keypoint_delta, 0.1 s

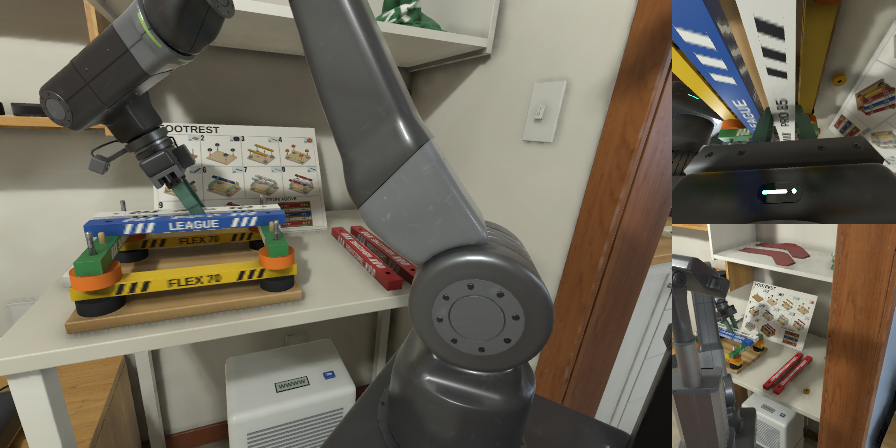R -247 168 578, 45 88 16, -34 0 94, 29. Base. Camera 286, 1 30 95, 100 -4 0

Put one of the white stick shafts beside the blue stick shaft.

R501500500504501486494501514 B500500500
